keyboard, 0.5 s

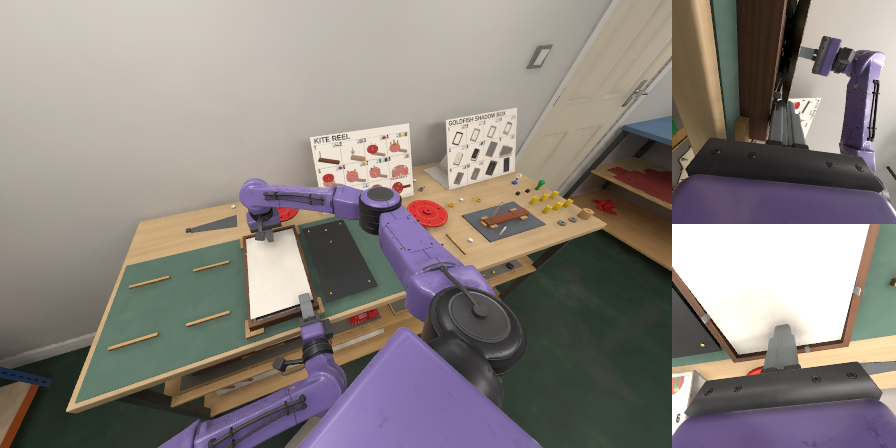R -228 580 515, -5 99 13, -94 0 -33, 0. L -85 574 284, -31 8 95, -3 -100 7, 0. Base. Head -43 45. Camera 623, 0 71 71, 100 0 0

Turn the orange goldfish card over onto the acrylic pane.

L> r1 s1 z15
